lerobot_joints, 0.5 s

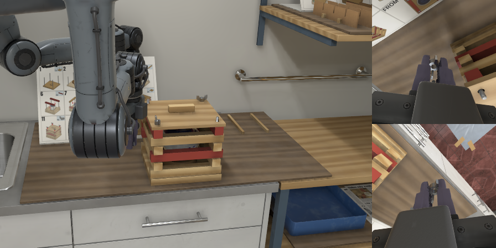R joints -4 6 -43 105 12 -98 99, 312 -20 175, 1 1 -100, -92 -39 -1, 15. L joints 15 0 -8 81 19 -96 5, 517 216 183, 0 0 -100, 27 -96 0, 16. Torso joints 772. Base. Camera -399 -853 680, 69 62 -38, 68 -73 4
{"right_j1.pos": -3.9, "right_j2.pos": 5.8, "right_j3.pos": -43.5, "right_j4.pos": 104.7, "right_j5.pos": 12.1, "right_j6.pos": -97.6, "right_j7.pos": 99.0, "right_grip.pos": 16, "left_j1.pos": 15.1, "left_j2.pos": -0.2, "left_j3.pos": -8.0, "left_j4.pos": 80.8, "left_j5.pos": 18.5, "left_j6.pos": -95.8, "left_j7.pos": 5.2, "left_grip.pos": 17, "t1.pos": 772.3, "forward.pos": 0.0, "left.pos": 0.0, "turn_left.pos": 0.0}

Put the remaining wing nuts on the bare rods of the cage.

{"right_j1.pos": 2.7, "right_j2.pos": -2.4, "right_j3.pos": -25.0, "right_j4.pos": 103.2, "right_j5.pos": -3.3, "right_j6.pos": -106.7, "right_j7.pos": 66.8, "right_grip.pos": 0, "left_j1.pos": 22.3, "left_j2.pos": -1.4, "left_j3.pos": -20.4, "left_j4.pos": 79.3, "left_j5.pos": 31.0, "left_j6.pos": -102.5, "left_j7.pos": 28.5, "left_grip.pos": 0, "t1.pos": 772.7, "forward.pos": -0.2, "left.pos": 0.1, "turn_left.pos": 0.0}
